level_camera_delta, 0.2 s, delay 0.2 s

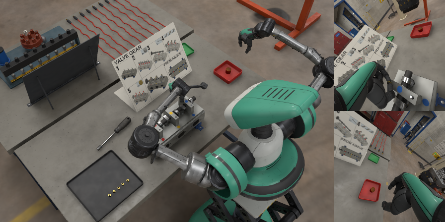R 362 1154 1270, 0 100 0, -43 0 90, 23, tips 15 21 125, 15 73 125, 6 44 74, -10 40 66, -21 39 59. L 44 1251 1032, 0 100 -1, 10 -1 -100, 1, tips 18 -35 106, 19 -55 108, 6 -45 63, -10 -42 56, -22 -42 51. Base. Camera 1404, -1 80 61, 100 2 0

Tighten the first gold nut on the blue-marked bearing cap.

R501500500500500500499t500500500i500500500m500500500r500500500l501500500 L501500502500585499499t500495497i501508496m500500501r500500500l500500500 B500500500
